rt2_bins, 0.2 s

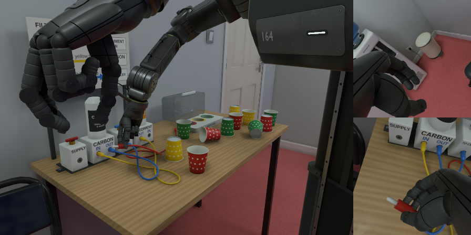R 380 -352 136, 17 49 -85, 21 -86 -46, 8, tips 12 30 104, 20 51 105, 5 51 105, -8 36 47, -18 35 43. L 451 118 355, 0 0 -100, -97 -26 0, 23, tips 13 -21 104, 20 -57 105, 6 -57 105, -8 -34 55, -18 -33 50. Base. Camera 430 363 418, -27 -92 -27, -96 28 1

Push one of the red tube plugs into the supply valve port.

0 152 102 136 140 128 88 255 128 128 128 128 128 128 128 128 128 128 128 128 128 128 128 128 128 128 128 128 128 180 128 128 128 128 128 128 128 128 128 128 128 128 128 128 128 128 128 128
